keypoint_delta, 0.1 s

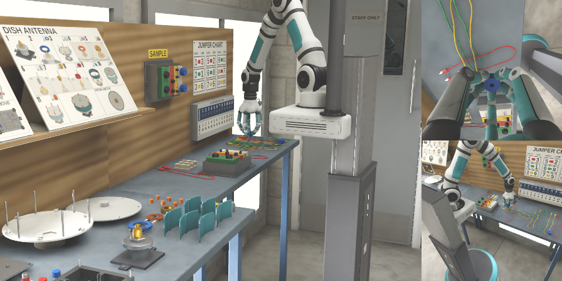R 182 415 2362, 0 100 0, 9 0 -100, 27, tips 0 -21 147, 20 -7 145, 12 17 146, -13 18 146, -19 -6 146. Base. Camera 540, 0 19 98, 100 0 0

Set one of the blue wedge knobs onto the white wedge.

R468500457494500484505500517t500507497i494502497m494493495r505492496l506502497
